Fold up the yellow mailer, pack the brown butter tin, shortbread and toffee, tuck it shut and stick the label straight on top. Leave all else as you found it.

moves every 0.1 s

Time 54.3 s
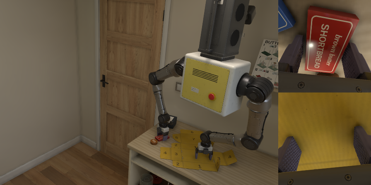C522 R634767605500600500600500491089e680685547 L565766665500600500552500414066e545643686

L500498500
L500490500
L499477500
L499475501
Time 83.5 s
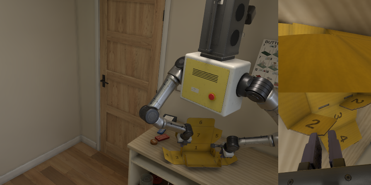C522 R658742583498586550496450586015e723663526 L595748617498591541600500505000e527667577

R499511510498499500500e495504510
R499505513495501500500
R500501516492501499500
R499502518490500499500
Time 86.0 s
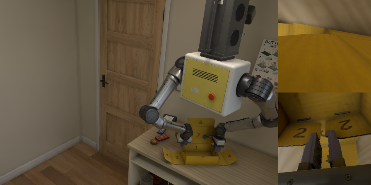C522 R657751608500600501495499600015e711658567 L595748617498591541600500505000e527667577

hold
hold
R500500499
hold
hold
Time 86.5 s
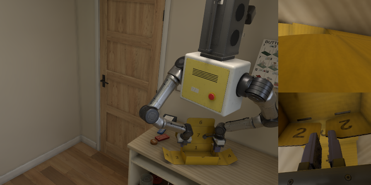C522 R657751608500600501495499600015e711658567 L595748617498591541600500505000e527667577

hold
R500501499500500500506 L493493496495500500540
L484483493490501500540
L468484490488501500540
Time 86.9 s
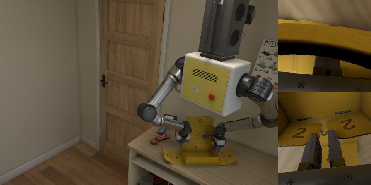C522 R657750607500600501495499600016e711658567 L591743615498595532600500504004e523664578

R500502500 L454493485488500499540e461468512
R500507498 L447500481487500499540e460464516
R500511498499500500500 L445502481487500500540e463464519
R500511497 L446504480487500499536e467465521
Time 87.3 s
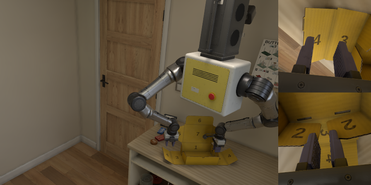C522 R657751607500600500495500600019e711658567 L568743608499599514600500504040e507650584

L447508481487500499500e472469524
L453520484490500500500e483483523
L463532489493500500500e495499516
L477537493496500500500e505512509
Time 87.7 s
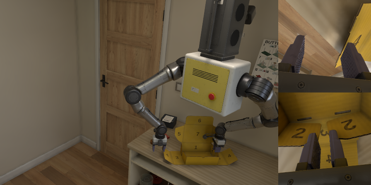C522 R657751607500600500495499600019e711658567 L550753602500600501600500504062e500642593

L488533497
L496519499
hold
L499500500
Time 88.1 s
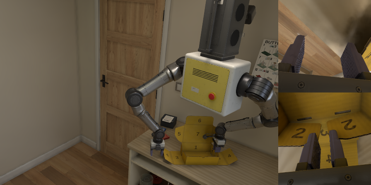C522 R657751607500600500495500600019e711658567 L548760602500600500600500504062e502647594

hold
hold
L505500499500500496500
L512500498500499492500
L518493499501499490500
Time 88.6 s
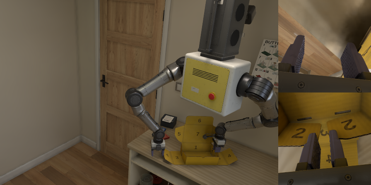C522 R657751607500600500495500600019e711658567 L550760602504600500600496504062e502647594

L523486500501500488500
L530486501501500485500
L533487502501500483500
L535487502501500482500
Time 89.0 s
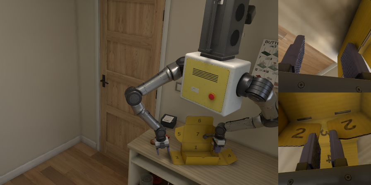C522 R657751607500600500495499600019e711658567 L562755602526597502596474505062e501645594

L538488502501500481500
L540490502501500481500
L542492502501500481500
L543496502501500482500
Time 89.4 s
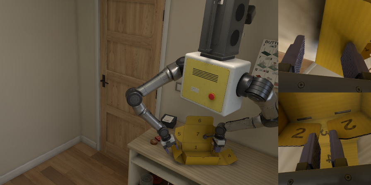C522 R657751607500600500495500600019e711658567 L580750603552586503585448504062e503648597

L541499502501500485500
L537503502
L532506501500500501500
L525506501499500509500
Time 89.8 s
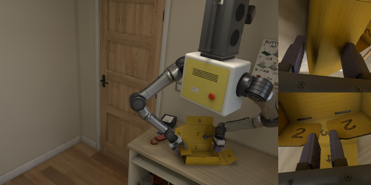C522 R657751607500600500495500600019e711658567 L596751604562579503579438504062e509657597

L518503501499500514500e515516494
L511502500499500517500
L507502500499500519500
L504503500499500520500
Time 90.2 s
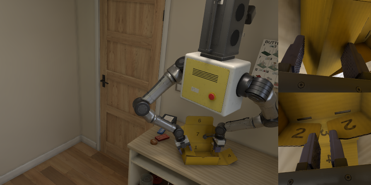C522 R657751607500600500495500600019e711658567 L602752604542591502591458504062e516663594

L502504500499500519500
L500504500499500518500
L499504500499500516500
L499503499499500510500
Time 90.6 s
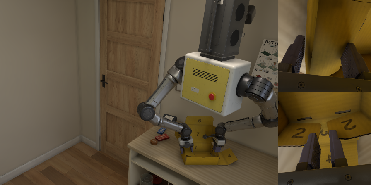C522 R657751607500600500495499600019e711658567 L603753604517598501598483504062e524669590

hold
L498501499500500501500
hold
L498501499500500501460
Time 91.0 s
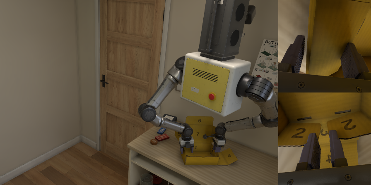C522 R657751607500600500495500600019e711658567 L603753604514599501599486505062e525670590

L494505499500500505460
L490509499499500509460
L488511499499500510500
L488510499500500508460
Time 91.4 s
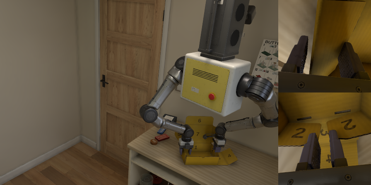C522 R657751608500600501495499600019e711658567 L600757604503600500600497505048e527672589

L489511499500500505460
L493511499500500502465
L496511499
L495511499
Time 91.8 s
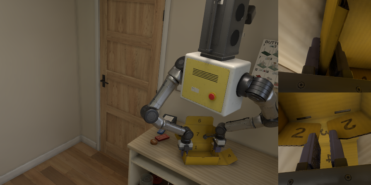C522 R657751608500600501495499600019e711658567 L598760604501600500600499505014e528673589

L496507499500500501500
hold
L500504500
hold
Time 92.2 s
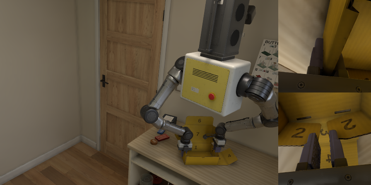C522 R657751608500600501495499600019e711658567 L597761604500600500600500505009e528673589

hold
L500506500
L500509500
L500511500
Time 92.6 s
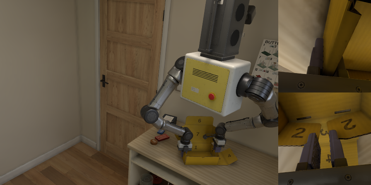C522 R657751608500600501495499600019e711658567 L597762604500600500600500505009e529673589

L500512500e504504505
L500511499
L500512500
R498509497 L500513500
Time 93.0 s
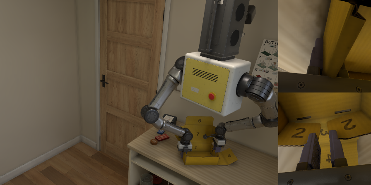C522 R657751608500600501495499600019e711658567 L597763604500600500600500505009e529673590

L500514500
hold
hold
R500501497499511500540
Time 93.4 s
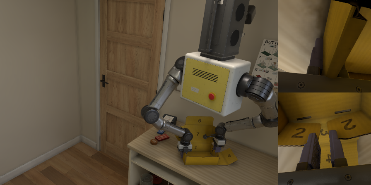C522 R657751608500600500495500600019e711658567 L597764604500600500600500505009e530674590

R504493498499522500540
R515488499500531500540
R529485501500537500540
R540489502500540500540
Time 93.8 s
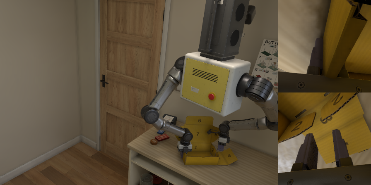C522 R666746607500600500544500590032e716659560 L597764604500600500600500505009e530674590

R545495502500541500534e517498475
R547498502500540499500
R547499503500540499500
R545500502500540500500
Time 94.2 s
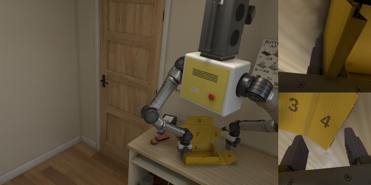C522 R685745608500600500587500549062e722658549 L597764604500600500600500505009e530674590

R544502502500539500500
R542513502500533500500
R536526502500526500500
R524535501500515500500e487511505
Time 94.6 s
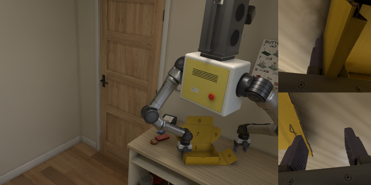C522 R702752609499600499600501506062e722661543 L597764604500600500600500505009e530674590

R512536500
R500524499500500503500
R490509499500499507500
R483494499500499510500
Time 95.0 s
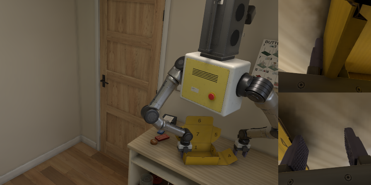C522 R701760609493600499600507505061e717665545 L597764604500600500600500505009e530674590

R477486498500500512500
R470485497499500514500
R466487497499499517500
R464488497499499519500
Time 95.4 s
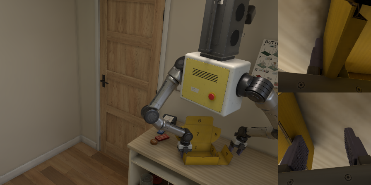C522 R688754608470596499595530505062e718665542 L597764604500600500600500505009e530674590

R463488497499500519500
R459490497498500519500
R457492497498500519500e489509499
R456496497499500518500e487511500
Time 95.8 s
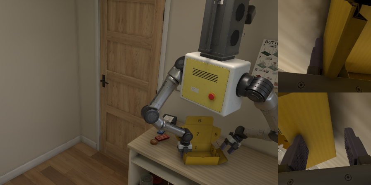C522 R670750608445584497583555504062e714668541 L597764604500600500600500505009e530674590

R458499497500500515500
R463503497
R468506497500500499500
R476506497500500491500
